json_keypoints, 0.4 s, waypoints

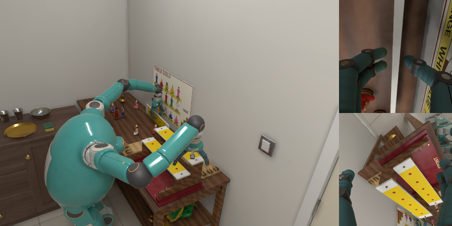R 438 -371 1165, 9 20 -98, -94 35 -1, 126, tips 0 -75 145, 12 75 146, -12 74 146. L 541 556 916, 0 0 -100, 98 18 0, 26, tips 0 22 145, 12 -21 146, -12 -21 146. Base. Camera 5 -1260 1907, 30 84 -45, 95 -31 5
{"right": {"points": [427.3, -394.9, 1281.9, 506.1, -396.3, 1165.6, 369.2, -345.4, 1163.9], "thumb": [0.0, -75.2, 145.3], "index": [11.5, 74.6, 146.4], "middle": [-11.5, 74.3, 146.5]}, "left": {"points": [540.2, 555.7, 1035.9, 563.2, 560.2, 916.0, 518.2, 552.1, 915.8], "thumb": [0.0, 21.8, 145.2], "index": [11.5, -21.0, 146.3], "middle": [-11.5, -21.1, 146.4]}, "base": [0.0, 0.0, 0.000]}

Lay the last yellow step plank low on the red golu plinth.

{"right": {"points": [427.3, -394.9, 1281.7, 506.1, -396.4, 1165.4, 369.1, -345.4, 1163.8], "thumb": [0.0, -75.9, 144.8], "index": [11.5, 74.5, 146.5], "middle": [-11.5, 74.2, 146.5]}, "left": {"points": [540.0, 555.8, 1036.4, 558.0, 559.5, 916.5, 523.0, 553.2, 916.3], "thumb": [0.0, 16.2, 145.2], "index": [11.5, -15.6, 146.3], "middle": [-11.5, -14.7, 146.4]}, "base": [-0.1, 0.0, 0.000]}
